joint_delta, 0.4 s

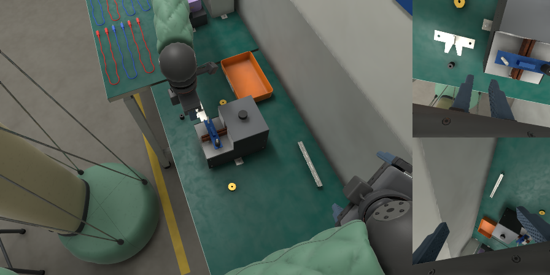R joints 38 29 -18 88 66 -91 66, 899 -269 329, 22 56 -80, -61 -56 -56, 110. L joints 69 35 -104 115 -118 75 -78, 581 45 135, 0 0 -100, 27 -96 0, 26. Torso joints 918. Base. Camera 666 -416 836, -6 47 -88, 99 -6 -10

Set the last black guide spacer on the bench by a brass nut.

R500500500502500499501500 L529417526423557520489500 B500500500
